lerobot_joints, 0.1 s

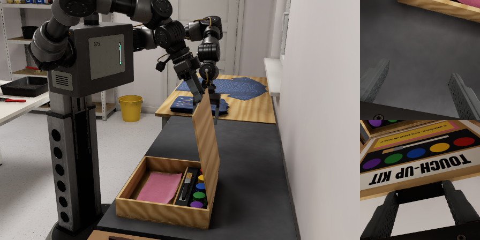R joints 128 20 -123 94 -51 11 -33, 650 -148 393, 45 16 -88, -34 94 0, 60. L joints 103 27 -114 104 -54 5 97, 538 133 192, 9 -26 -96, -94 -34 1, 80. Torso joints 733. Base. Camera 1148 -1115 693, -48 81 -34, 86 51 2
{"right_j1.pos": 128.0, "right_j2.pos": 20.3, "right_j3.pos": -123.2, "right_j4.pos": 94.1, "right_j5.pos": -51.2, "right_j6.pos": 11.0, "right_j7.pos": -33.0, "right_grip.pos": 55, "left_j1.pos": 102.9, "left_j2.pos": 26.9, "left_j3.pos": -114.3, "left_j4.pos": 104.1, "left_j5.pos": -53.7, "left_j6.pos": 5.3, "left_j7.pos": 97.3, "left_grip.pos": 73, "t1.pos": 733.1, "forward.pos": 0.0, "left.pos": 0.0, "turn_left.pos": 0.0}

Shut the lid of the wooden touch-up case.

{"right_j1.pos": 130.0, "right_j2.pos": 22.5, "right_j3.pos": -124.0, "right_j4.pos": 102.2, "right_j5.pos": -53.5, "right_j6.pos": 13.1, "right_j7.pos": -29.4, "right_grip.pos": 51, "left_j1.pos": 102.9, "left_j2.pos": 26.9, "left_j3.pos": -114.3, "left_j4.pos": 104.0, "left_j5.pos": -53.7, "left_j6.pos": 5.4, "left_j7.pos": 97.2, "left_grip.pos": 73, "t1.pos": 732.8, "forward.pos": 0.0, "left.pos": 0.0, "turn_left.pos": 0.0}
